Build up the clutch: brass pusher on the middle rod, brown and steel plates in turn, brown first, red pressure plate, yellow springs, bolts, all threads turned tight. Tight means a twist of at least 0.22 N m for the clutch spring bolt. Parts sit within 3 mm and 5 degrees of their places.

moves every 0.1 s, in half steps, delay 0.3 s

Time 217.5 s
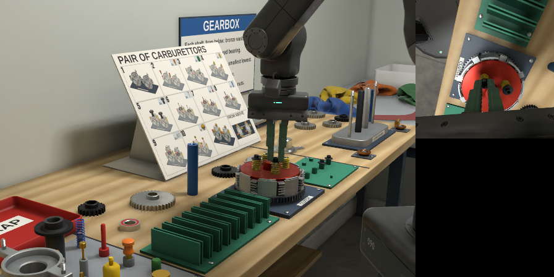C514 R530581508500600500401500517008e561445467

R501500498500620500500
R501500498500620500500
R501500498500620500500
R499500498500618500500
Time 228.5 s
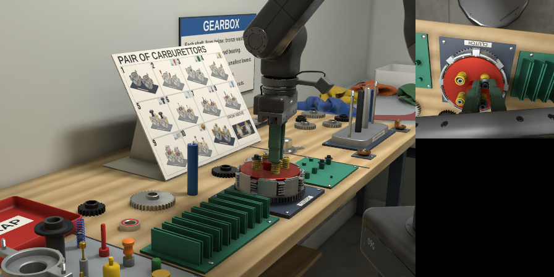C514 R530581508500600500462500408013e561445468

R500500500500380500500
R500500500500380500500
R501498498500382500500
R501498498500382500500
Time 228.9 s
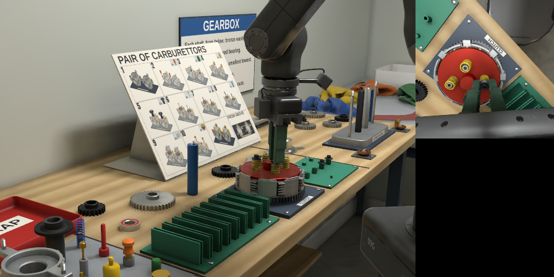C514 R530582508500600500526500403013e561445468

R501500498500380500500
R499500498500380500500
R499498498500380500500
R502498499500380500500
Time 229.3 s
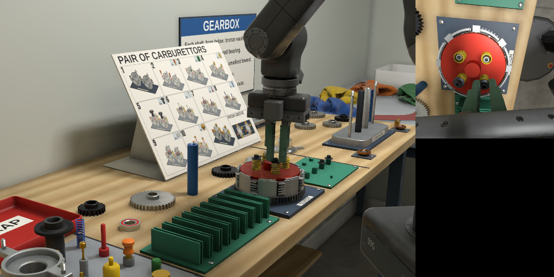C514 R530581508500600500595500470013e561445468

R502500499500380500500
R501500498500382500500
R499500498502382499500
R501498498502380499500
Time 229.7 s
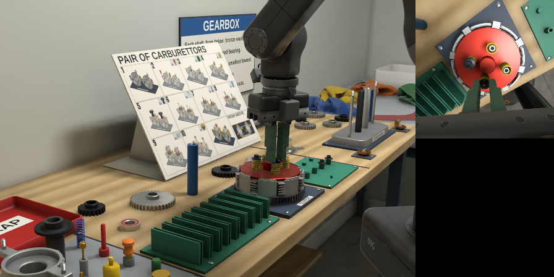C514 R530581508500600500583500556013e561445468

R501498498500380500500
R502500499500380500500
R500500500500380500500
R499498498500382500500
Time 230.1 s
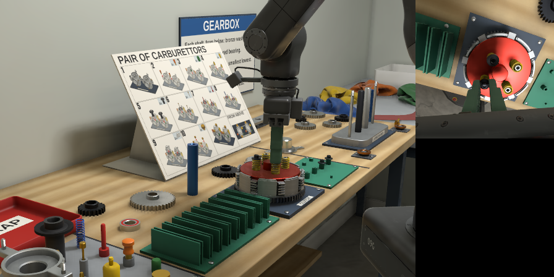C514 R530582508500600500519500598013e560445468

R501498498500382500500
R502500499500384500486
R502500499500420500500
R499500498500468500500
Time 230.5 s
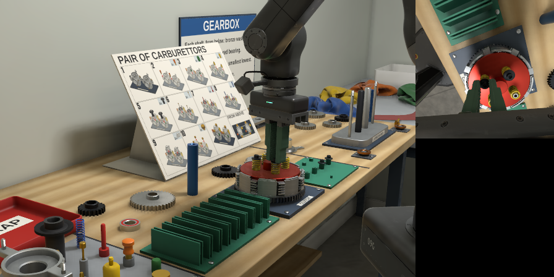C514 R530582508500600500427500568013e560445468

R501498498
hold
hold
R503498497500504500500
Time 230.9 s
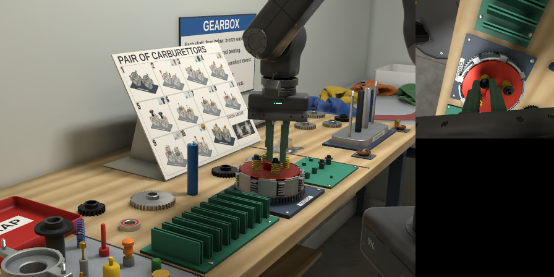C514 R530582508500600500401500517009e560445468

R503498497500540500500
R501500498500588500500
R501500498500614500500
R501498498500620500500
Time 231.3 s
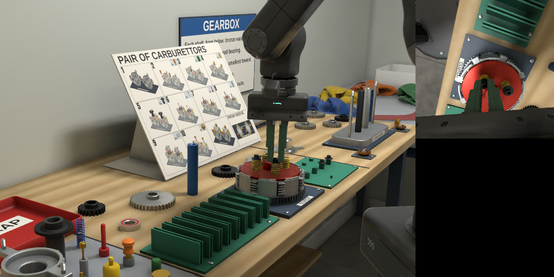C514 R530582508500600500402500521008e560445468

R501498498500620500500
R502498499500620500500
R502500499500618500500
R502500499500618500500
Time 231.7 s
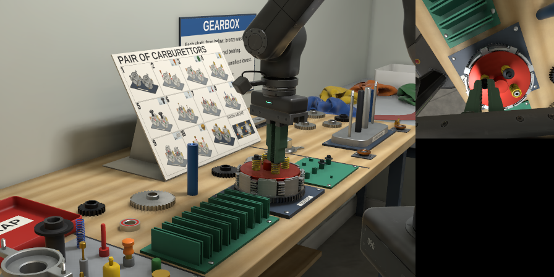C514 R530582508500600500450500587008e560445468

R502500499500620500500
R502500499500620500500
R502500499500620500500
R502498499500620500500
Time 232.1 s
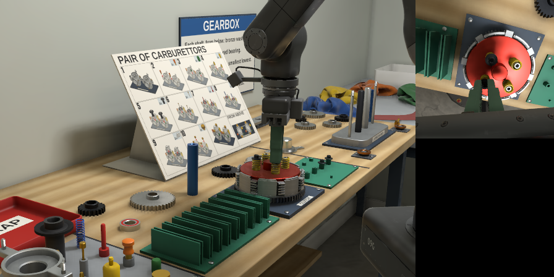C514 R530582508500600500536500593008e560445468

R502498499499620498500
R502500499499618498500
R502500499500618500500
R502500501502620499500
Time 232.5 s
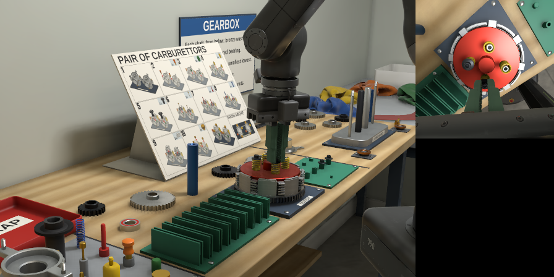C514 R530582508500600500596500529008e560445468

R502500501502620499500
R504498501500620500500
R504498499500620500500
R504500499499620498500
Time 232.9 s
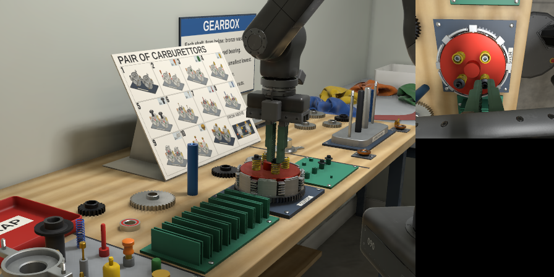C514 R530582508500600500583500444008e560445468

R504500499501618498500
R504500499502616499500
R504500499500580500500
R504498499500532500500
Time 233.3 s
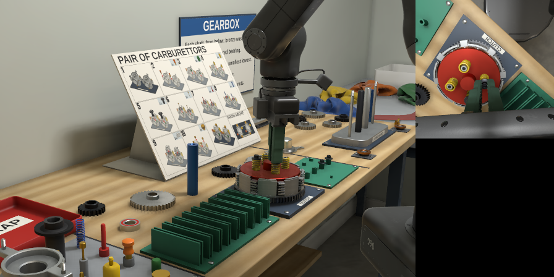C514 R530582508500600499507499400008e560445468

hold
hold
R502498499500500500511
hold
